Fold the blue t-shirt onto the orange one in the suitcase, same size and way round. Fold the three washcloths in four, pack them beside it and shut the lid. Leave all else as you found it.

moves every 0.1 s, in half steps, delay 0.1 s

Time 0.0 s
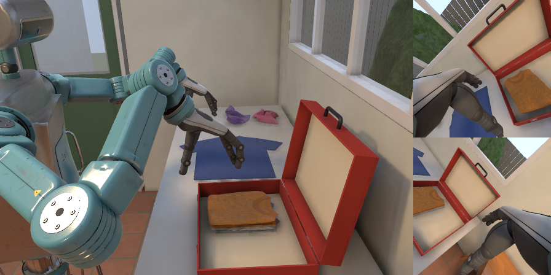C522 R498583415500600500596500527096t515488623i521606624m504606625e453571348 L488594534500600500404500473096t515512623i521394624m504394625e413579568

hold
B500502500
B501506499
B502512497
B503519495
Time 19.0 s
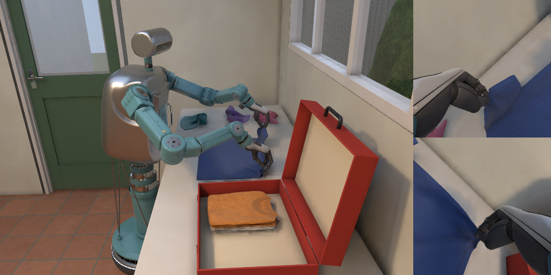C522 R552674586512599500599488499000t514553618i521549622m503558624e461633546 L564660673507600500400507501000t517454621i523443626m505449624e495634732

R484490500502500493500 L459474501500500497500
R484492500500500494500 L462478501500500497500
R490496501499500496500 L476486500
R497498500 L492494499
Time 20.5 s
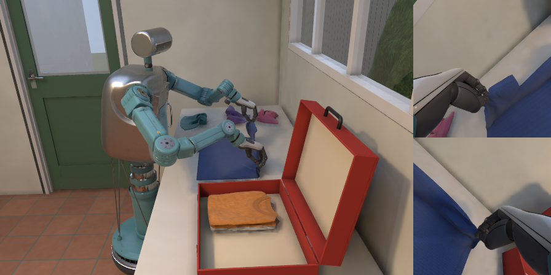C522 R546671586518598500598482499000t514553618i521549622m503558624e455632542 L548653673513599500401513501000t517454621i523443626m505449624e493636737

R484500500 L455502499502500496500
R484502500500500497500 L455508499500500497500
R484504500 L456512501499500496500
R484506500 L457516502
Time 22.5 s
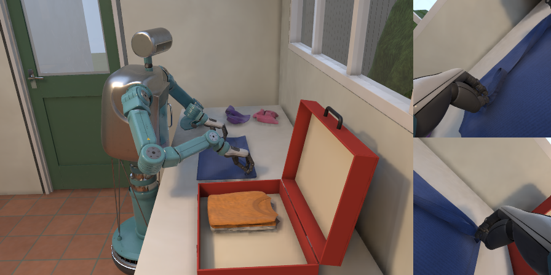C522 R534680588526597501597474501000t514553618i521549622m503558624e441639540 L511679674525597500403525501000t517454621i523443626m505449624e474654746

Re480530520
L500502500
R500500500
hold
hold
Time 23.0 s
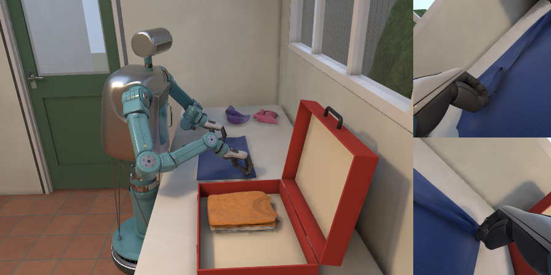C522 R533681586526597500597474499000t514553618i521549622m503558624e436649546 L510681674525597500403525501000t517454621i523443626m505449624e472655746

hold
L506490500499500498500
L510480499
L513478500
L516484500
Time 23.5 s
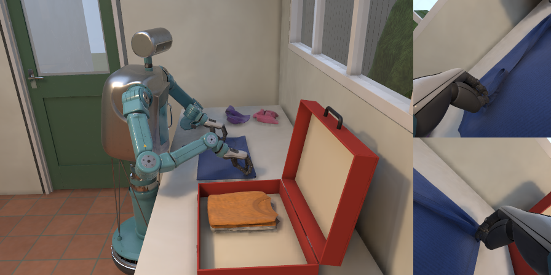C522 R533681586526597500597474499000t514553618i521549622m503558624e436649546 L512678674526597499403526501000t517454621i523443626m505449624e473654746

L518496500
L518506500e510492502
L516516500
L513520500
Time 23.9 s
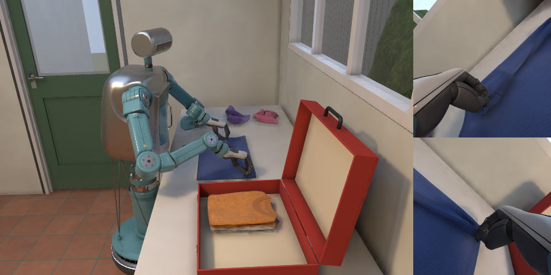C522 R533681586526597500597474499000t514553618i521549622m503558624e436649546 L515679674526597500403526501000t517454621i523443626m505449624e475653746

L508514501
hold
hold
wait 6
R497500500500500503500t505518490i498486493m501488495 L497500500501500502500t503473485i496525488m500509495
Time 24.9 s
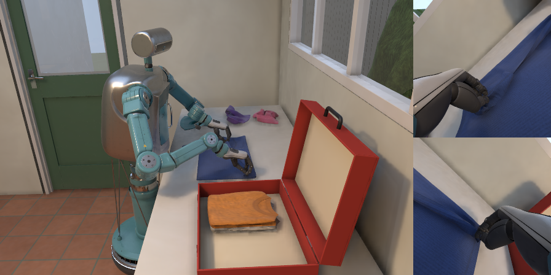C522 R533681586526597500597474499000t514553618i521549622m503558624e436649546 L517680674526597500403526501000t517454621i523443626m505449624e475653747

R496500501500500506500t503504498i499496498m501493497 L494500500t501487494i497515494m500503498
R496500501500500506500t502487505i500507502m501500500 L494500500500500503500t499506501i498502498m499494500
R494500500500500506500t502482506i501510503m501501500 L494500500t498510503i498500500m500494501
R494500500501500507500t503475507i501512503m501506501 L494500500500500503500t498517503i499494499m500487501
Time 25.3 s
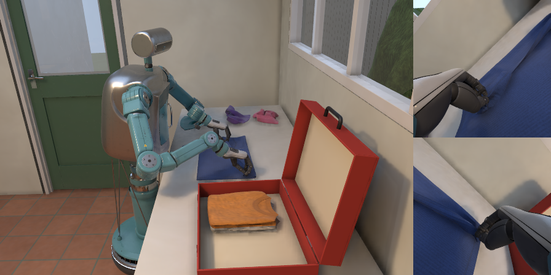C522 R532681586522598500598478499000t513550619i522553623m504560625e437648545 L515680674524597500403524501000t516458622i521443625m504444624e475653746

R494500500501500507500t503476506i500508502m501502500 L493500501500500503500i499496500m500493501
R494500500501500507500t501485502i499510501m500506500 L493500501500500503500t500510501i500492500m500492501
R494500500500500506500t500499500i498505500m500501500 L494500500500500503500t500502500i500498500m500498500
R496500501500500506500t500498500i498510500m500505500 L494500500501500504500t500505500i500494500m500494500
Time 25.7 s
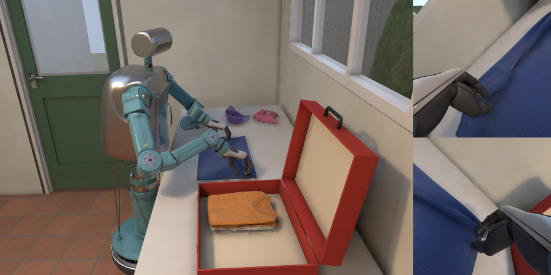C522 R530681586517599500599483499023t516526625i521564625m504565625e438647545 L514680674522597500403522501021t515472625i521436625m504435625e474653746

R494498500499500508500i499509500m500505500 L493500501501500504500m500496500
R492494499501500510500i499508500 L487494500501500507500
R487488500500500513500i500505500m500503500 L482488500501500510500
R484480500499500514500i500502500 L483478499500500513500
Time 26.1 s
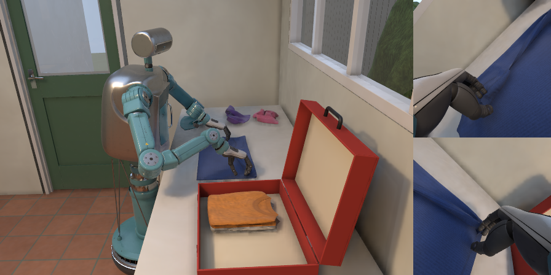C522 R529680586511599500599489499030t515526625i520573625m504569626e439646545 L512680674518598500402518501029t515475624i521432625m504431625e474654746

R484470500499500514500t500499499i501500500m500501499 L487470500499500514500
R484458500500500513500i501499500m500499500 L491458502500500516500
R484446500502500512500i501497500 L493446504500500516500e531480484
R482438500501500510500i500496500 L496440501500500516500e557444493
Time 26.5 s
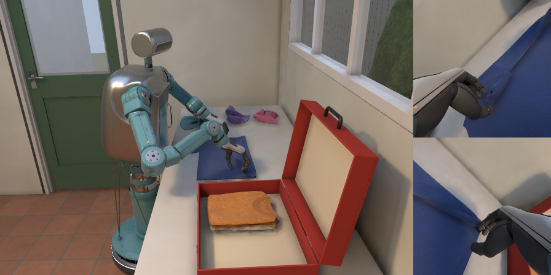C522 R524671586501600500600499499031t515525624i521573625m504570625e443642543 L508671674507600500400507501029t515475624i521432625m504431625e478652743

R482436500501500510500i500496500m500499500 L498438501500500516500e577406508
R479438500499500508500 L504438505500500513500e573396511
R477440501500500506500 L505440506501500510500e555410509
R476440500500500506500 L508442503501500507500e539426503
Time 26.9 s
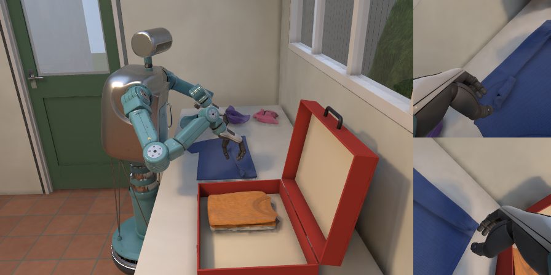C522 R520658586495600500600505499029t515525624i521569625m504569626e447637541 L509658675498600500400498501029t515475624i521432625m504431625e493632744

R476442500 L511444504501500507500e528436502
R477446501500500503500 L514448504501500507500e522442505
R479452500501500504500 L515452503500500506500e518444506
R480458498e510466487 L517458501500500506500e514444507
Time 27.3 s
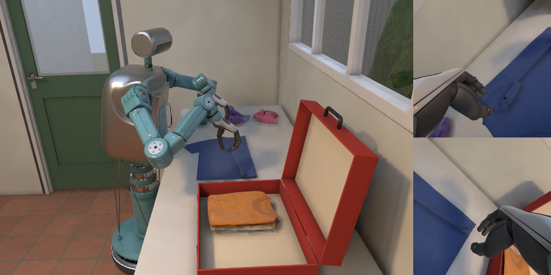C522 R515647586493600500600507499029t515525624i521569625m504569626e450632539 L511647676493600500400493501029t515475624i521432625m504431625e498620745

R482464500500500503500e504456480 L516464500e511448507
R489478499e504468486 L508476501e507466505
R497492500
hold
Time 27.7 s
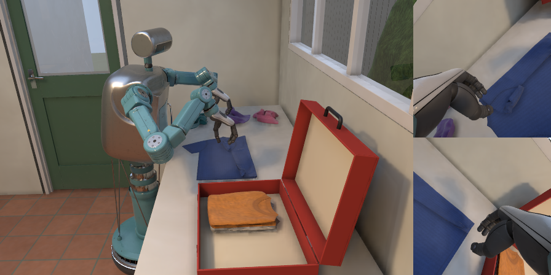C522 R512642586492600500600508499029t515525624i521569625m504569626e450626537 L513642676492600500400492501029t515475624i521432625m504431625e499612746

hold
hold
hold
B499499500
B493496502
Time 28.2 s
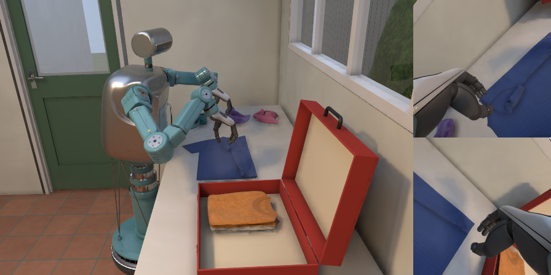C522 R512642586492600500600508499029t515525624i521569625m504569626e450626537 L513642676492600500400492501029t515475624i521432625m504431625e499612746

B482490505
L497498500500500500500 B469483508
B459477511
B453474513
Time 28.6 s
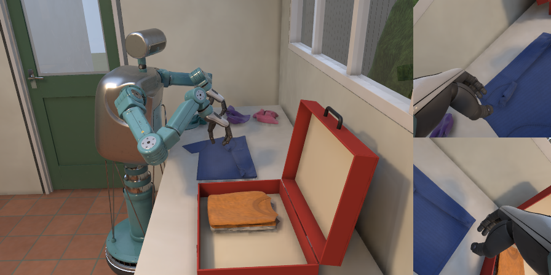C522 R501642583491600500600509501029t515525624i521569625m504569626e441626532 L500642673491600500400491499029t515475624i521432625m504431625e485612742

L499500498 B451473513
B455475512
B463479510
B474485507
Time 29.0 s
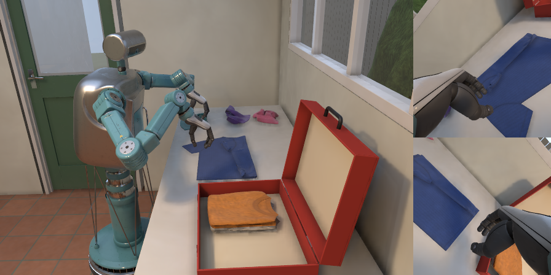C522 R483642577492600500600508505029t515525624i521569625m504569626e425626524 L479641666492600500400492495029t515475624i521432625m504431625e461612736

B487493504
hold
hold
hold
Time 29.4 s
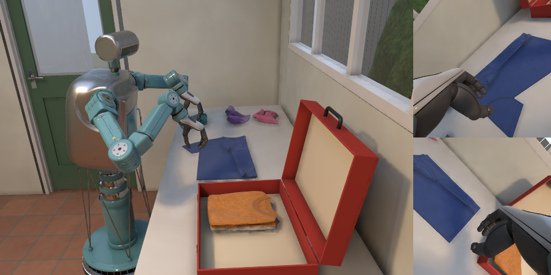C522 R481642576492600500600508505029t515525624i521569625m504569626e423626523 L476642666492600500401492494029t515475624i521432625m504431625e457612734

hold
hold
hold
R502512506 L494512505e496494511
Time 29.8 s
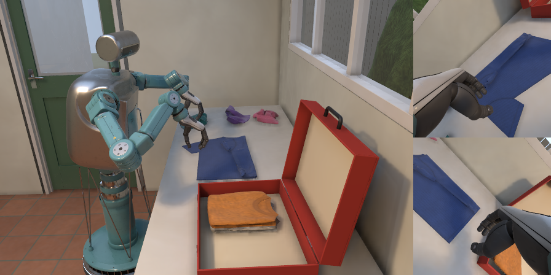C522 R481642576492600500600508505029t515525624i521569625m504569626e423626523 L476642666492600500401492494029t515475624i521432625m504431625e458612734

R505524512500502497500 L488524510500502497500i500499500e491488523
R507534515499504496500 L486532515499504496500e488486529
R507538518500504494500 L485536516499504496500m500499500e487490527
R507542518 L483542517500504497500e485504526
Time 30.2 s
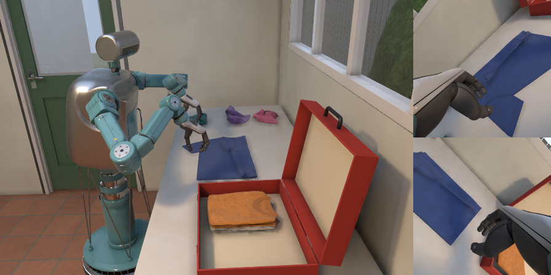C522 R482647578494600500600506503029t515525624i521569625m504569626e422628524 L473647668494600500400494496030t514476624i521431625m504431625e456610738

R509546516500502494500t500499500i500501500m500501500 L483544517500504494500e483518523
R509550516500504494500 L483548517500504494500e480526523
R507550518500504494500 L482552516500504494500e480528520
R507552515500504494500 L482554516499504496500
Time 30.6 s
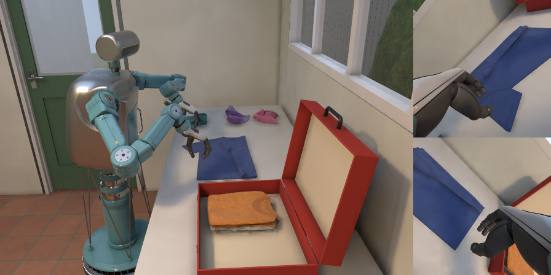C522 R484658582498600500600502501031t515524624i521570625m504570626e420635526 L470658672498600500400498499030t514476624i521431625m504430625e451615745

R509554513499504496500 L483554514499504496500
R509554513 L483552514
R509554513 L483554514
R508552509 L485552510
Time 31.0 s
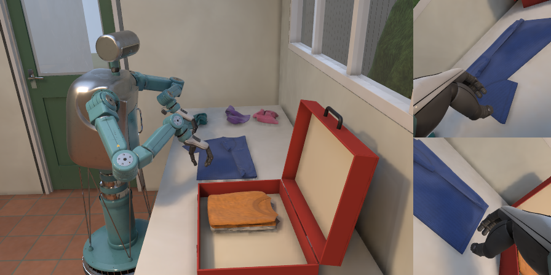C522 R486668585499600500600501499031t515524624i521570625m504570626e419639528 L466668674500600500400500501030t514476624i521431625m504430625e448620748

R506550508 L488550508
R503546503 L495548504e490518503
R501542502 L498544501e494514500
R500538500 L500540500
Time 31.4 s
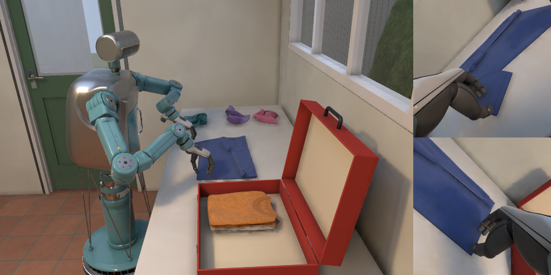C522 R487680586499600500600501499031t515524624i521570625m504570626e417643530 L465679676500600500400500501030t514476624i521431625m504430625e444626749

R500532500 L500534500
R500520500 L500520500
hold
R499506498500500500500 Lt501501500
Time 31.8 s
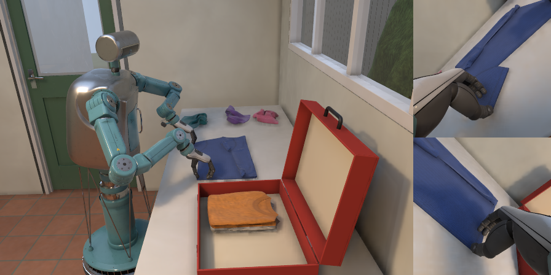C522 R487683586500600500600500499031t515524624i521569625m504569625e416644530 L465683676500600500400500501030t514475624i521431625m504431625e443628749

hold
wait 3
R502504499t500502500i500498500m500498500 L503504500t501498500i501502500m500502500
R504504499t500505500i500497500 L506504500t501494499i500503500
R506504500t501512497i500493498m500496499 L506504500t502487497i500507499m500504499
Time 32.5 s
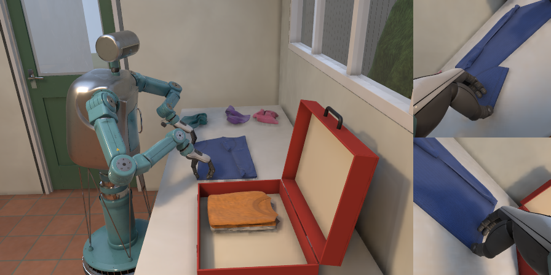C522 R487683586501600500600499499029t515525624i521568625m504568625e416644530 L465683676500600500400500501029t515475624i521432625m504432625e443628749

R506504500t501518495i499489497m500495498 L506504500t502482495i499510497m500505498
R506504500m500495499 L506504500t501485496i500509498m500505499
R506502500 L506502500i500506498
R504502499t500505499i500496499m500497500 L506500500i500504499m500503500
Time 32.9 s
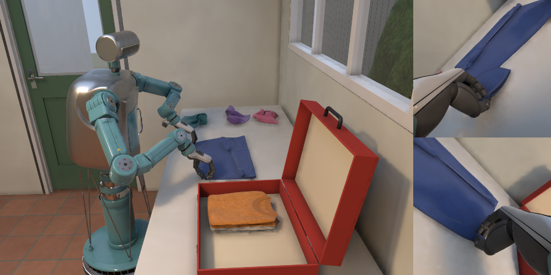C522 R489684586500600500600500499006t516540620i520559623m504563623e416645531 L466684676500600500400500501006t516459620i521441623m504437623e443628749

R506502498m500498500 L507500499t500496499i500504499m500503500
R507500499t500505499i500495499m500498500 L508500501
R507500499i500495499m500498500 L507500499t500495499i500505499m500502500
Rt500506499i500494499m500498500 Lm500502500
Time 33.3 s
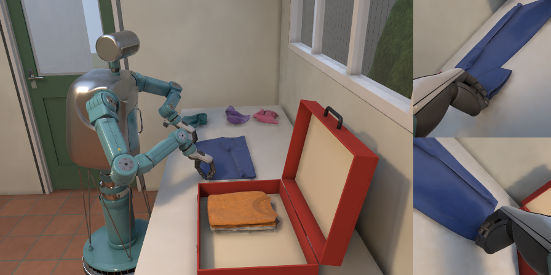C522 R490684586500600500600500499002t516542620i520558623m504559623e417644531 L467684676500600500400500501000t516457620i521443623m504441623e443627749

Rm500498500 Lt500494499i500506499m500502500
Rt500507498i500493498m500498500 Li499507498m500503500
Rt501508497i500492498m500497500 L501502502t500493498
R503502500 Lt501492497i499508497m500503499
Rm500497500 Lt501492497
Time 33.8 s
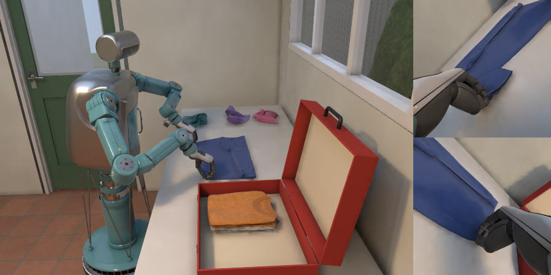C522 R490684586500600500600500499000t517542621i521556624m504556623e417644531 L468684676500600500400500501000t516456621i520442624m504444623e443627749

Rt500509497i499492497 Li500509497
Rm500497499 Lm500502500
Rt500510496i500491497
Ri500491497 Lt501491497
hold
Rt500511496 Li500509497m500502499
Li500510497
hold
Rm500497499 Lt500490496
Ri499491497 Lm500502499
R500500500 L504494499
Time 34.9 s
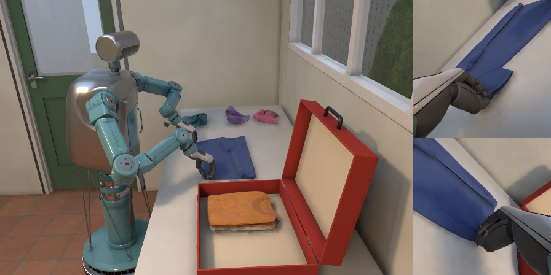C522 R491684586500600500600500499000t516542622i521556624m504555623e418644531 L468684676500600500400500501000t517457622i522443625m504446623e443627750

R503492500500500503500 L510480499501500502500
R506488500501500504500i500490496 L517468499500500503500
R507486499501500504500 L520464499500500503500i499510496
R507486499501500504500 L524464500500500503500e513470500
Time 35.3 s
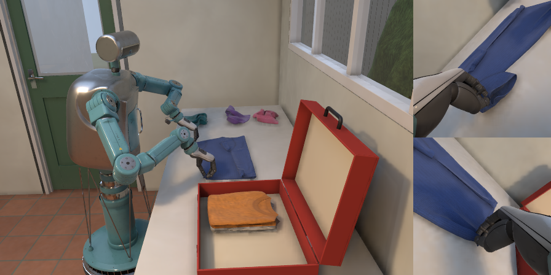C522 R491682586498600500600502499000t516541622i521556624m504554623e419644532 L471678676499600500400499501000t517457622i522443625m504446623e445624750

R508486501500500506500t501512496 L524464500500500503500
R508486501500500506500 L526466499501500504500
R508486501500500506500 L528466499
R510488499500500506500m500497499 L531464500500500503500
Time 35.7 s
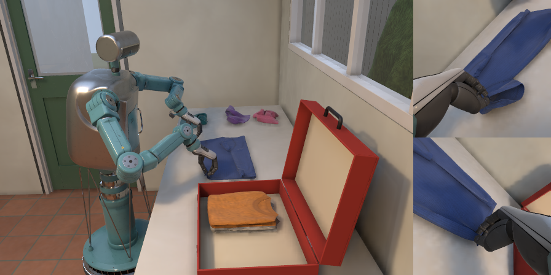C522 R493679586494600500600506499000t517542622i521556625m504554623e422643533 L476671676496600500400496501000t517457622i522443625m504446623e447618749

R513486500500500506500 L531464500500500503500
R511486501501500507500e516500513 L533466501500500506500
R511488501501500507500t500512495 L534468500
R510490499499500508500i499489496 L536472499500500503500
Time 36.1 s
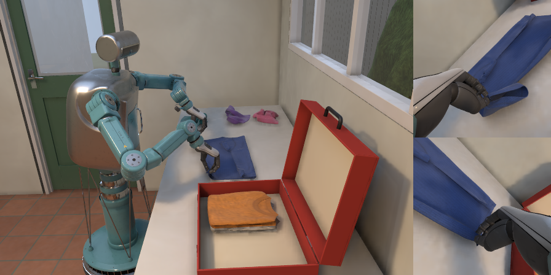C522 R495676586489599500599511499000t517542623i521556625m504554623e425642534 L482664676493600500400493501000t517457622i522443625m504446623e448615749

R512490498499500508500 L537474500501500504500
R513490500499500508500 L538476499500500506500
R513492500499500508500 L538480499500500506500
R513494500501500507500 L540486500
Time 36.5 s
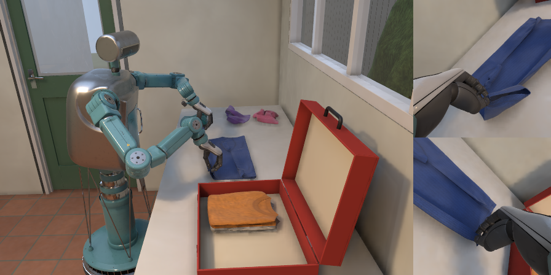C522 R497674586483599500599517499000t517542623i521556625m504554623e429641537 L490659675490599500401490501000t517457622i522443625m504446623e450611747

R514496501501500507500 L540490500500500503500e509486489
R514496501499500508500 L540494500501500504500
R513498500499500508500 L540498500500500506500
R513502500499500508500 L538506499500500506500
